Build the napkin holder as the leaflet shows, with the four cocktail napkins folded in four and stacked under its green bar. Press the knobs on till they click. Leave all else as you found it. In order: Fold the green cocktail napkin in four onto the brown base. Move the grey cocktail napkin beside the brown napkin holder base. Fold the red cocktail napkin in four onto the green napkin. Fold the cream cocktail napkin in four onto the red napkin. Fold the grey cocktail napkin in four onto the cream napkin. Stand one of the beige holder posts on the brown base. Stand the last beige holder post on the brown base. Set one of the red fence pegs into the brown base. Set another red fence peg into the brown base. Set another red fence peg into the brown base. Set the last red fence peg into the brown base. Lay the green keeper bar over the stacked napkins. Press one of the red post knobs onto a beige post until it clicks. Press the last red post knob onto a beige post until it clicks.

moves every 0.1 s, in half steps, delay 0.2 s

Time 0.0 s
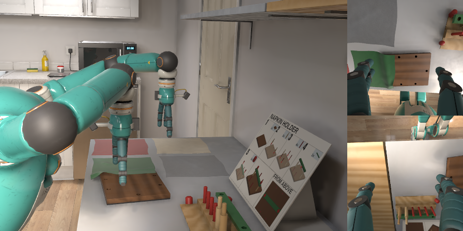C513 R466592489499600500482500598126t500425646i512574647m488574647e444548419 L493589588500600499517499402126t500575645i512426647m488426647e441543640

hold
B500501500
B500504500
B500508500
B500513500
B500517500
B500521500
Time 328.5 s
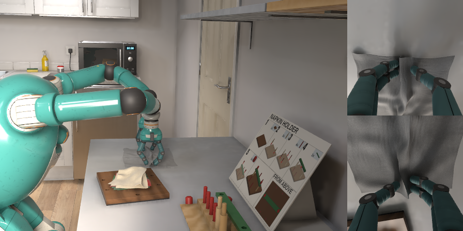C513 R478638636500600500599500514019t500481645i512517647m488518646e466562564 L472638684500600500599500514022t500519646i512480646m488480647e422557734

Rt500504500i500495500m500496500 Lt500494500i500505500m500505500
Rt500504500i500495500m500496500 Lt500494499i500505500m500505500
Rt500504500i500495500m500496500 Lt500494499i500505500m500505500
Rt500504500i500495500m500496500 Lt500494500i500505500m500505500
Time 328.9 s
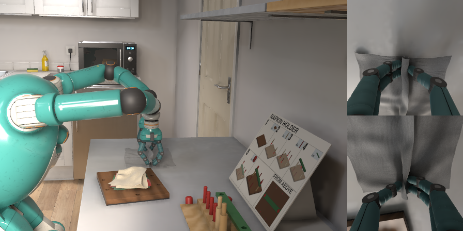C513 R478638636500600500599500514010t500486645i512512647m488514646e466562564 L473638684501600500599499514011t500513646i512485646m488485647e422557734

Rt500504500i500495500m500496500 Li500505500m500505500
Rt500504500i500495500m500496500 Lt500497500i500505500m500506500
Rt500504500i500495500m500496500 Lt500500499i500506499m500502499
Rt500503500i500497500m500496500 Li500506499m500501499
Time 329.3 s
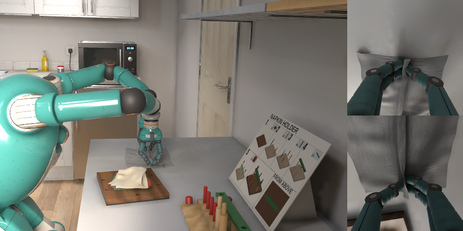C513 R478638636500600500599500514001t500490646i512507647m488509646e466562564 L472637684500600500599500514004t500510647i512489647m488488648e422557734

Rt500500499i500499499m500495500 Lt500499499i500506499
Rt500500499m500495500 Li500506500
Rm500494499 Lt500496499i500502499m500503499
Rt500504499i500496499m500498499 Lt500490496i500506497m500508497
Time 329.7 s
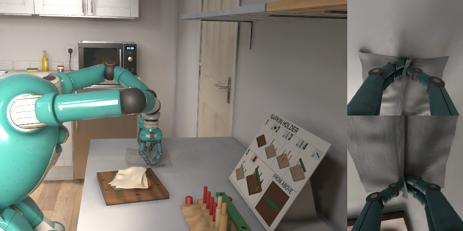C513 R478638636500600500599500514000t500489646i512507647m488505647e466562564 L472637684500600500599500514004t500511646i512493647m488488647e422557734

Rt500510496i500492497m500494497 Lt500485493i500510495m500512495
Rt500515493i500488495m500490495 Lt500484492i500511495m500513495
Rt500516492i500487494m500489494
hold
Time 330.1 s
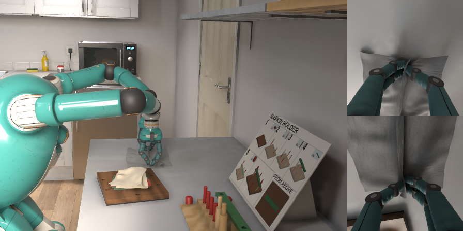C513 R478638636500600500599500514000t500490645i512507647m488504647e466562564 L472638684500600500599500514000t500508645i512494646m488490646e422557734

Rt500515493
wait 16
R501500498 L498502501
R502496499 L500496500
R500490500 L500490500
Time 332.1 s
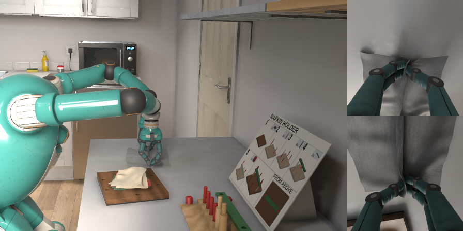C513 R478638636500600500599500514000t500490645i512506647m488504646e466562564 L472638684500600500599500514000t500508645i512494646m488490646e422557734

R498486501 L500486500
R498480499 L498482499
R498476499e497482497 L498476499
R498472499e496476501 L498472499
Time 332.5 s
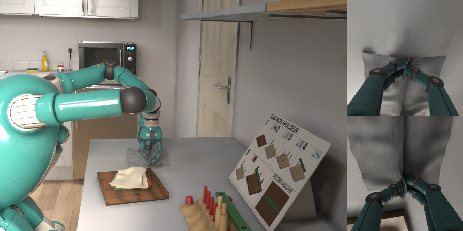C513 R478636636500600500599500514000t500490645i512506647m488504646e465561564 L472636684500600500599500514000t500508645i512494646m488490646e422556734

R496472499e497482497 L496472499
R496474499e499486496 L494472500
R496470499 L494470500
R493466498 L494466500
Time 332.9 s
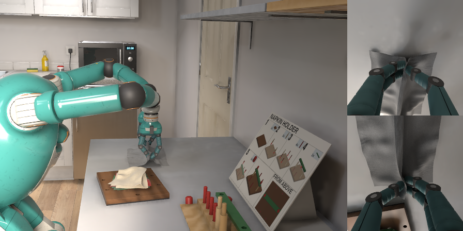C513 R477631636500600500599500514000t500490645i512506647m488504646e465558563 L472630683500600500599500514000t500508645i512494646m488490646e421553734

R491468497 L491468498
R489466497 L489466497
R487466498 L487466498
R482466497 L485466498
